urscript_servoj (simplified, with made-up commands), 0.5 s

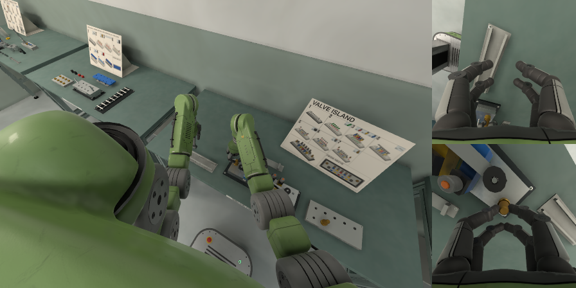R joints -41 30 22 46 137 123 46, 495 162 76, 0 -1 -100, -67 74 0, 11, tips 18 -13 146, 18 14 147, -18 5 144, -18 -6 144. L joints 28 -11 59 61 125 141 -62, 454 395 101, 0 0 -100, 93 36 0, 38, tips 18 27 147, 18 -27 147, -18 -27 147, -18 27 147. Torso joints 798. Base. Camera 95 41 783, 49 29 -82, 52 -86 0
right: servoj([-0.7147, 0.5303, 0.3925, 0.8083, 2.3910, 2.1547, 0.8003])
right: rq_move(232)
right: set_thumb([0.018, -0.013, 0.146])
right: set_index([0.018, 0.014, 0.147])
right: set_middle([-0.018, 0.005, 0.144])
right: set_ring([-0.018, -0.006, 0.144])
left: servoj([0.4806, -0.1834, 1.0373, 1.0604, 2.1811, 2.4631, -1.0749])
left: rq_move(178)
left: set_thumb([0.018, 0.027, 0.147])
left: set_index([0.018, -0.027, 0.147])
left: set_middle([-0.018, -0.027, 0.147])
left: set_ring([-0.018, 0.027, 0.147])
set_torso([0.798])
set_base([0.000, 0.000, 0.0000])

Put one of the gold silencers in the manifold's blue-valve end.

right: servoj([-0.6889, 0.5289, 0.3261, 0.9071, 2.3659, 2.1999, 1.5666])
right: rq_move(255)
right: set_thumb([0.018, 0.000, 0.141])
right: set_index([0.018, -0.005, 0.137])
right: set_middle([-0.018, -0.006, 0.138])
right: set_ring([-0.018, 0.006, 0.138])
left: set_ring([-0.018, 0.026, 0.147])
set_base([0.000, 0.000, -0.0001])
